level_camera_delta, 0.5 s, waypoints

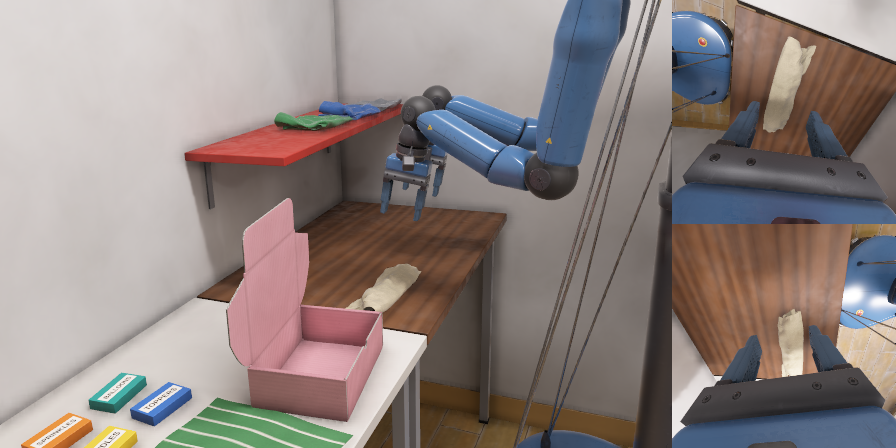R 198 421 1578, -17 98 6, 92 18 -35, 68. L 128 422 1383, -18 98 3, -92 -18 35, 67. Base. Camera 642, -1 31 95, 100 5 0

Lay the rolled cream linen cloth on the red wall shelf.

R522569467495499487503 L522568463493499487503 B500500500
